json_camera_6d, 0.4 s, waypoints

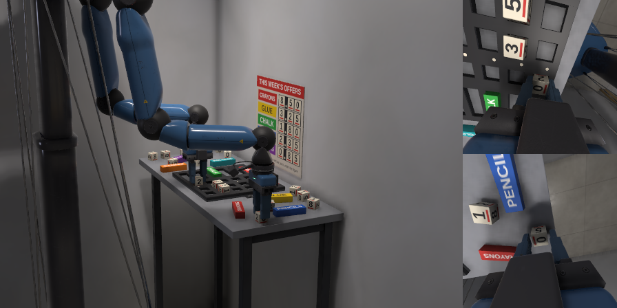R 90 173 1863, -1 97 25, 38 23 -90, 39. L -117 86 2179, -1 97 24, -90 10 -42, 29. Base. Camera 663, 1 -97 -25
{"right": {"position": [0.090, 0.173, 1.863], "rotation": [0.927, -0.087, 0.366, 0.376, 0.231, -0.897], "gripper": 0.039}, "left": {"position": [-0.117, 0.086, 2.179], "rotation": [0.432, 0.224, -0.874, -0.902, 0.097, -0.421], "gripper": 0.029}, "base": [0.000, 0.000, 0.000]}

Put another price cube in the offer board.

{"right": {"position": [0.091, 0.179, 1.865], "rotation": [0.927, -0.089, 0.365, 0.376, 0.230, -0.898], "gripper": 0.039}, "left": {"position": [-0.117, 0.090, 2.180], "rotation": [0.432, 0.223, -0.874, -0.902, 0.097, -0.421], "gripper": 0.024}, "base": [0.000, 0.000, 0.000]}
